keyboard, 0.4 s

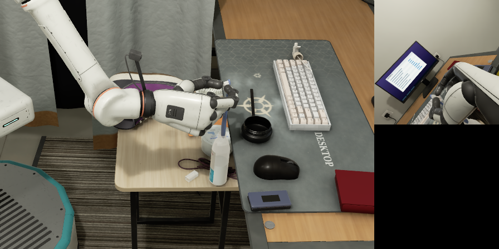R 125 783 1129, 66 13 74, 74 3 -67, 0, tips 24 51 155, 26 78 158, 9 64 90, -14 60 80, -31 60 72. Camera 1097, 2 62 78, 100 -4 0

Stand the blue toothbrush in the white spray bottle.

> f50
